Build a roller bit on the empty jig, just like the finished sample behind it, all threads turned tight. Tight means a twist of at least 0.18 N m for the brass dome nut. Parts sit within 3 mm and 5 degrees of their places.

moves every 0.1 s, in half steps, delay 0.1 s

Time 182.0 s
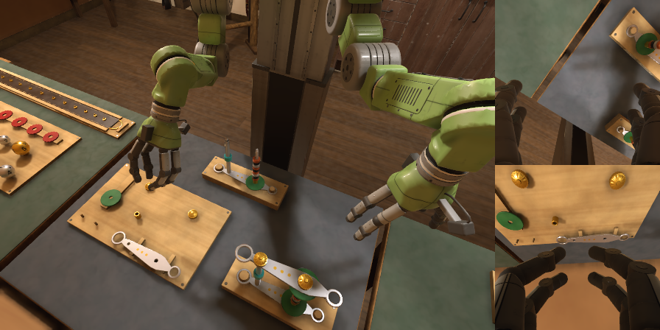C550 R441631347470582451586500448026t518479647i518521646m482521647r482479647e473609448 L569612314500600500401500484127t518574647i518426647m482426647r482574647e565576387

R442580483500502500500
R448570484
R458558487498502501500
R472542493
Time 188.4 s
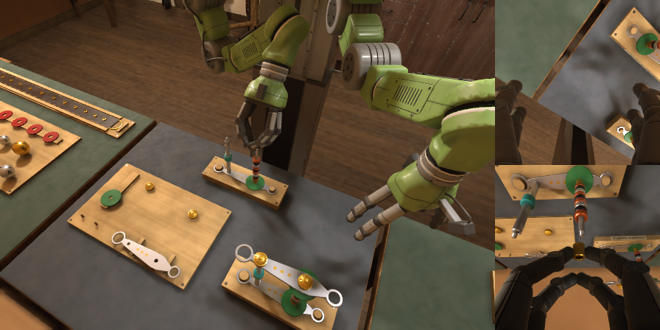C550 R505615367473582449589501454010t518489647i518515646m482504646r482493646e481605450 L569612314500600500401500484127t518574647i518426647m482426647r482574647e565576386

R502498503499498498500
hold
hold
hold
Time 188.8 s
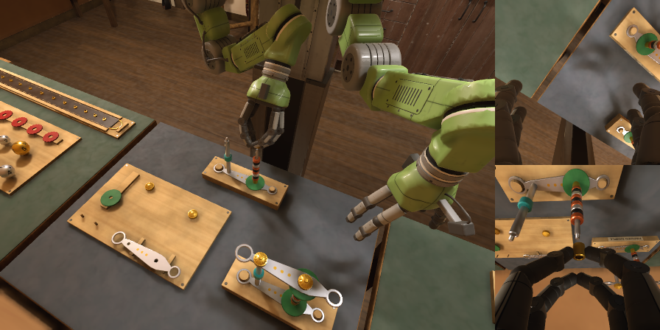C550 R505615367474582449589500455010t518489647i518515646m482504646r482493646e481605450 L569612314500600500401500484127t518574647i518426647m482426647r482574647e565576386

hold
hold
R498500504
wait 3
R500508503
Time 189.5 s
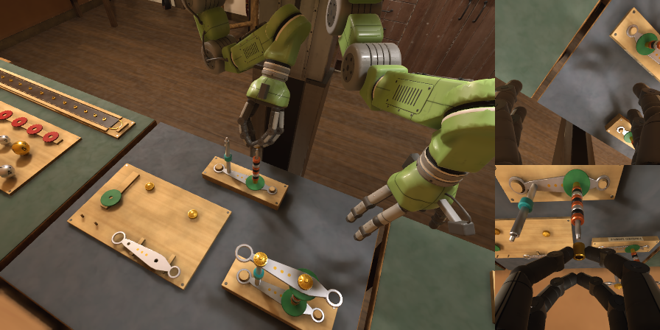C550 R505615368474582449589500455010t518489647i518515646m482504646r482493646e481605451 L569612314500600500401500484127t518574647i518426647m482426647r482574647e565576387

R498516504
R498520504
R498522504
R500526503
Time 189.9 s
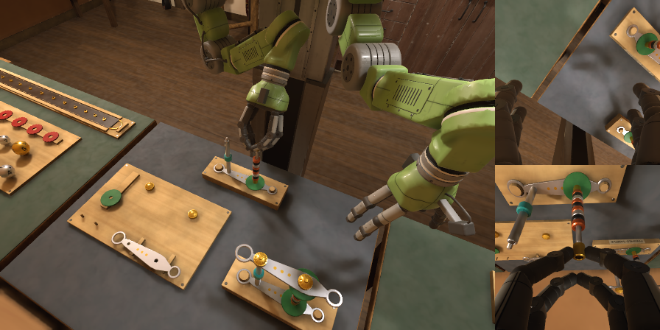C550 R505619368474582449589500455010t518489647i518515646m482504646r482493646e480606452 L569612314500600500401500484127t518574647i518426647m482426647r482574647e565576387

R500528503
R500526503
R500520503t500507497i500490496m500490495r500510496
R498510504t500502499i500496499m500497499r500503499
